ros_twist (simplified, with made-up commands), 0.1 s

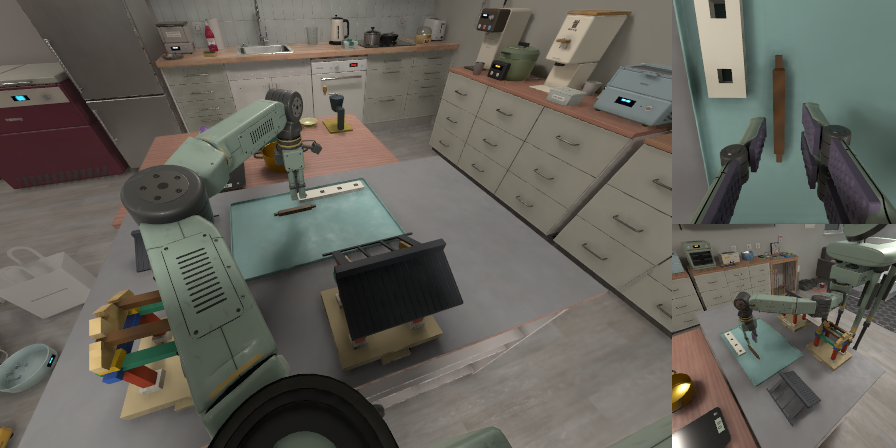R 847 -90 895, -1 0 -100, -100 -3 1, 30. Base. Camera 234 -25 1338, 68 -21 -70, -30 -95 0

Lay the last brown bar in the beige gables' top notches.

twist: {linear: {x: 0.001, y: -0.008, z: -0.042}, angular: {x: 0.00, y: 0.00, z: 0.00}}
gripper: {position: 0.030}
cmd_vel: {linear: {x: 0.000, y: 0.000}, angular: {z: 0.00}}
